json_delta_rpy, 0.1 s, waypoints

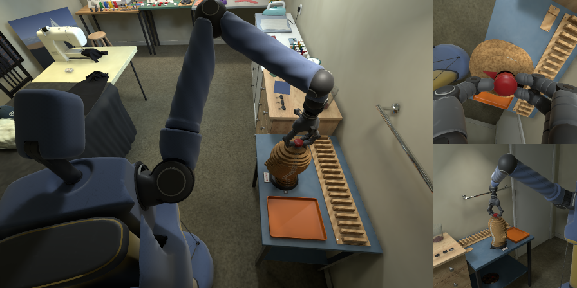R 239 -798 313, 0 0 -100, 4 -100 0, 35, tips 0 -30 159, 15 28 160, -15 28 160. Base. Camera -281 -339 1060, 63 -9 -77, -20 -98 -5

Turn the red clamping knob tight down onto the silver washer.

{"arm": {"position": {"x": 1.5, "y": -0.1, "z": 0.4}, "rotation": {"roll": -0.4, "pitch": -0.2, "yaw": -8.6}, "thumb": {"thumb_x": 0.0, "thumb_y": 0.6, "thumb_z": -0.5}, "index": {"index_x": 0.0, "index_y": -0.9, "index_z": -0.5}, "middle": {"middle_x": 0.0, "middle_y": -0.7, "middle_z": -0.5}}, "base": {"forward": 0.2, "left": -0.2, "turn_left": 0.0}}
